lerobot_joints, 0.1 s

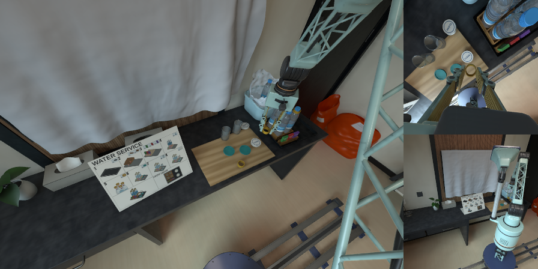R joints -15 40 107 0 33 10, 742 196 181, -1 0 -100, 8 -100 0, 37. Torso joints 124. Base. Camera 49 245 820, 58 30 -76, 46 -89 0
{"j1.pos": -15.3, "j2.pos": 40.0, "j3.pos": 107.4, "j4.pos": 0.4, "j5.pos": 33.4, "j6.pos": 10.1, "grip.pos": 21, "t1.pos": 123.7, "forward.pos": 0.0, "left.pos": 0.0, "turn_left.pos": 0.0}

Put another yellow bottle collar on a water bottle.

{"j1.pos": -13.8, "j2.pos": 40.8, "j3.pos": 100.8, "j4.pos": -0.2, "j5.pos": 38.6, "j6.pos": 9.2, "grip.pos": 21, "t1.pos": 123.7, "forward.pos": 0.1, "left.pos": 0.0, "turn_left.pos": 0.0}
